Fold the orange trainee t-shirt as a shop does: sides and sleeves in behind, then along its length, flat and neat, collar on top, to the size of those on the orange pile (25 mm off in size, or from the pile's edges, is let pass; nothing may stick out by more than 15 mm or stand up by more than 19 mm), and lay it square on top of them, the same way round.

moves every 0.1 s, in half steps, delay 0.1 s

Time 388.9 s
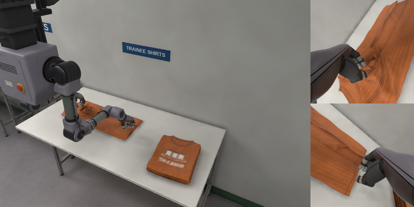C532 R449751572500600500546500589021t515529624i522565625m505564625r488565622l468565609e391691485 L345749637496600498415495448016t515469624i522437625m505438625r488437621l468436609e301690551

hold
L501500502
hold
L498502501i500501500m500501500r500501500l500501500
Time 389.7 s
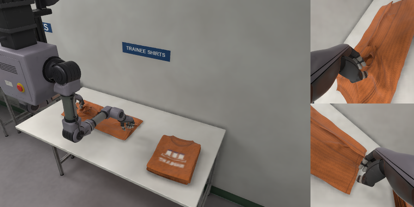C532 R449750571500600500546500589020t515530624i522565625m505564625r488564622l468565609e391691485 L343752636494600497413493451010t516465623i522440625m505439625r488438621l469437609e300690552

L500534500t501490497i500506499m500504499
L503536503t500501500i500499500m500501500
L510532507500500500500t500495499i500502500m500501500
L515524509t499508503i500496501m500497501
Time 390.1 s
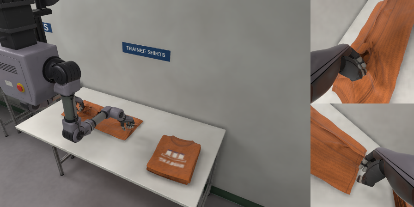C532 R449750571500600500546500589020t515530624i522565625m505564625r488564622l468565609e391691485 L343759636493600496412492453003t516460622i521442624m505442624r488439621l469438609e302689555

L520514511i500498501
L524504514
L526502515
L526500515
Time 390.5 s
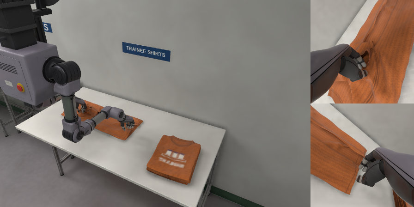C532 R449750571500600500546500589020t515530624i522565625m505564625r488564622l468565609e391691485 L348762639493600496412492453012t515466624i522440625m505439625r488439621l469438609e307688558

L525502513
L526502515
L526500515
L524500515
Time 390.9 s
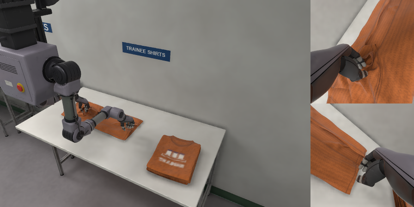C532 R449750571500600500546500589020t515530624i522565625m505564625r488564622l468565609e391691485 L354762642493600496412492453012t515467625i522440625m505439625r488439621l469438609e312687562

L524502515
L526502515
L526500515
L526500515
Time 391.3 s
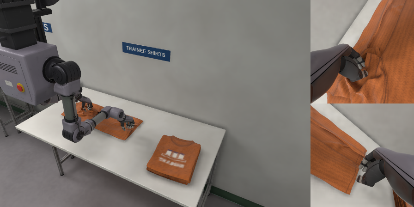C532 R449750571500600500546500589020t515530624i522565625m505564625r488564622l468565609e391691485 L359763645493600496412492453012t515467625i522440625m505439625r488439621l469438609e317684567

L526500515
L526502515
L524502514
L524500515
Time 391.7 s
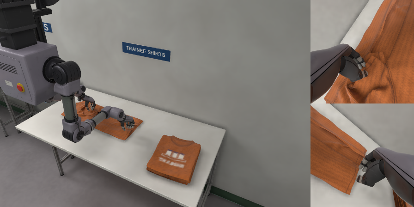C532 R449750571500600500546500589020t515530624i522565625m505564625r488564622l468565609e391691485 L365763648493600496412492453012t515467625i522440625m505439625r488439621l469438609e321681572

L526500515
L526502515
L526502515
L524498515
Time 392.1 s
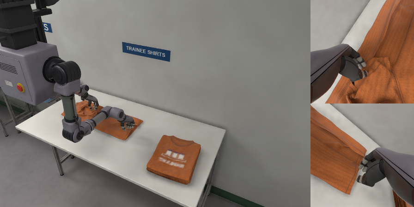C532 R449750571500600500546500589020t515530624i522565625m505564625r488564622l468565609e391691485 L370764651493600496412492453012t515467625i522440625m505439625r488439621l469438609e326676578

L521486513
L512474508
L502464499
L487458490
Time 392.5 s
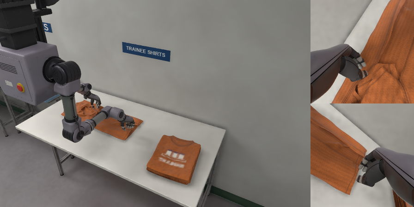C532 R449750571500600500546500589020t515530624i522565625m505564625r488564622l468565609e391691485 L374759654493600497412492453012t515467625i522440625m505439625r488439621l469438609e328676578

L470456476
L452458465
R499500498 L438470453
L429480448
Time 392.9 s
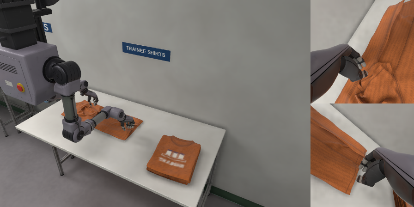C532 R449751571500600500546500589020t515530624i522565625m505564625r488564622l468565609e391691485 L367750648493600497412493452012t515467625i522440625m505439625r488439621l469438609e319684565

L425492444
L433498449
L462502469
L490502491
